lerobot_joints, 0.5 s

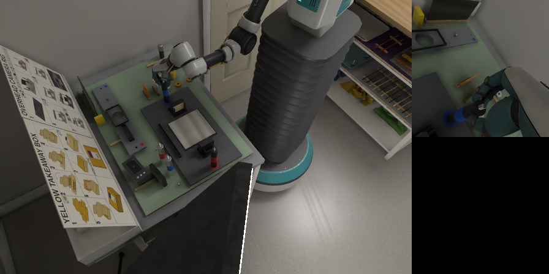R joints 25 1 82 -34 -95 69, 507 -335 948, 0 1 -100, 25 -97 -1, 18, tips 15 30 124, 23 63 125, 7 62 125, -10 42 56, -22 42 51. Torso joints 448. Base. Camera 1028 409 1948, -38 -36 -85, -68 73 -1
{"j1.pos": 24.8, "j2.pos": 0.9, "j3.pos": 82.0, "j4.pos": -34.2, "j5.pos": -94.8, "j6.pos": 68.7, "grip.pos": 19, "thumb_x.pos": 15.0, "thumb_y.pos": 29.6, "thumb_z.pos": 124.3, "index_x.pos": 23.4, "index_y.pos": 63.4, "index_z.pos": 125.2, "middle_x.pos": 6.5, "middle_y.pos": 62.5, "middle_z.pos": 124.9, "ring_x.pos": -10.1, "ring_y.pos": 41.7, "ring_z.pos": 56.4, "little_x.pos": -21.8, "little_y.pos": 41.7, "little_z.pos": 51.0, "t1.pos": 447.5, "forward.pos": 0.0, "left.pos": 0.0, "turn_left.pos": 0.0}

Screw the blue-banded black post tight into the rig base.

{"j1.pos": 29.1, "j2.pos": 0.0, "j3.pos": 74.7, "j4.pos": -37.6, "j5.pos": -100.9, "j6.pos": 82.3, "grip.pos": 21, "thumb_x.pos": 15.1, "thumb_y.pos": 27.7, "thumb_z.pos": 124.2, "index_x.pos": 23.5, "index_y.pos": 65.3, "index_z.pos": 125.2, "middle_x.pos": 6.1, "middle_y.pos": 63.8, "middle_z.pos": 124.8, "ring_x.pos": -10.3, "ring_y.pos": 41.5, "ring_z.pos": 55.9, "little_x.pos": -21.1, "little_y.pos": 40.9, "little_z.pos": 51.6, "t1.pos": 447.5, "forward.pos": 0.0, "left.pos": 0.0, "turn_left.pos": 0.0}
